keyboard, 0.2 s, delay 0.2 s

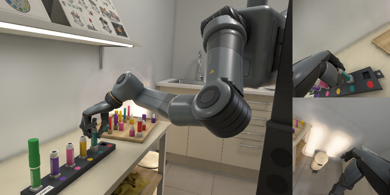R 446 76 1306, 0 100 0, -70 0 71, 96, tips 17 -13 122, 29 106 123, 6 107 125, -18 107 121. L -175 272 709, -9 100 -1, 99 9 -8, 12, tips 17 -31 123, 25 -59 125, 6 -59 124, -14 -43 57. Base. Camera 358, 1 18 98, 100 -4 0

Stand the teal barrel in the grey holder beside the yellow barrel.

L> f1 i1 x11
